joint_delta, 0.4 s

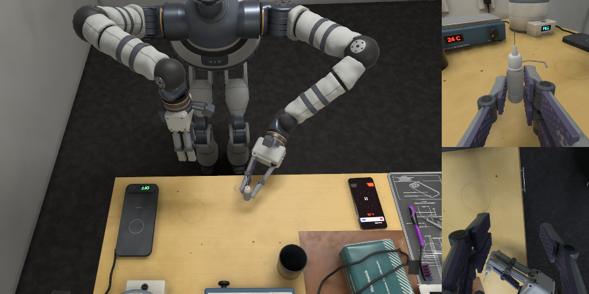R joints 157 17 64 82 -56 -77 151, 491 -59 154, 15 8 -99, -98 10 -14, 60. L joints 134 44 45 117 -23 41 126, 571 101 50, 84 -48 -25, -50 -87 -1, 19. Torso joints 341. Camera 1020 60 936, -55 -4 -83, 0 100 -4

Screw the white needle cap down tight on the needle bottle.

R498497499493503494496500 L418570606313317278619495
